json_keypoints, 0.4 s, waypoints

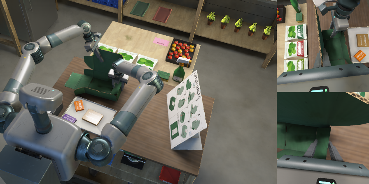R 706 -83 56, 14 7 -99, 4 -100 -7, 49. L 777 60 199, 0 -43 -90, -100 -4 1, 2. Base. Camera -430 -503 1529, 61 15 -78, 32 -95 7
{"right": {"points": [688.9, -91.6, 174.4, 704.3, -48.8, 58.2, 706.8, -117.1, 53.6]}, "left": {"points": [776.8, 110.6, 307.9, 766.0, 59.1, 199.4, 788.4, 60.0, 199.1]}, "base": [0.0, 0.0, 0.000]}

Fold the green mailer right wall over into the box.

{"right": {"points": [690.5, -98.1, 149.9, 706.5, -73.1, 31.2, 708.1, -120.0, 30.8]}, "left": {"points": [777.4, 109.1, 292.8, 765.3, 57.9, 184.5, 785.3, 58.6, 183.8]}, "base": [-0.1, 0.0, 0.001]}
